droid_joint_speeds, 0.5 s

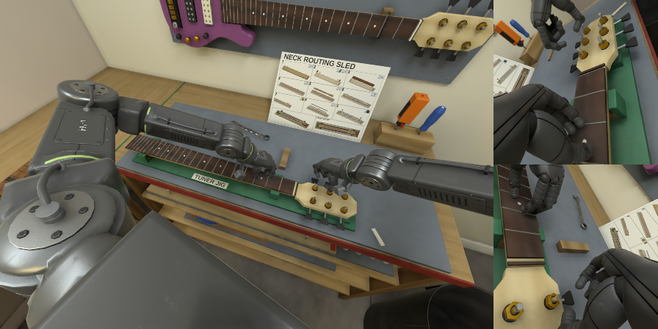R joints 97 18 -125 94 73 -23 34, 517 31 103, 0 0 -100, 55 83 0, 16, tips 14 18 91, 15 57 92, 6 37 62, -8 34 56, -18 33 50. L joints 79 66 -107 119 57 -33 24, 447 197 82, 0 0 -100, -73 68 0, 20, tips 13 -23 105, 18 -56 105, 3 -56 105, -11 -56 102, -23 -58 92. Torso joints 852. Base. Head 33 52. Camera 113 42 615, 51 34 -79, 55 -84 0

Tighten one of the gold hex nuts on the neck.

[-0.04, 0.01, 0.05, -0.02, 0.02, -0.02, -0.08, 0.84, 0.000, 0.005, 0.000, -0.001, 0.002, 0.000, -0.002, 0.000, 0.000, 0.000, -0.001, 0.002, 0.000, 0.000, 0.000, -0.01, 0.00, 0.00, 0.00, -0.01, 0.01, 0.00, 0.75, 0.000, 0.001, -0.003, -0.002, -0.001, 0.001, 0.000, 0.000, 0.000, 0.000, 0.000, 0.000, 0.000, 0.000, 0.000, 0.003, 0.000, 0.000, 0.000, 0.00, 0.00]
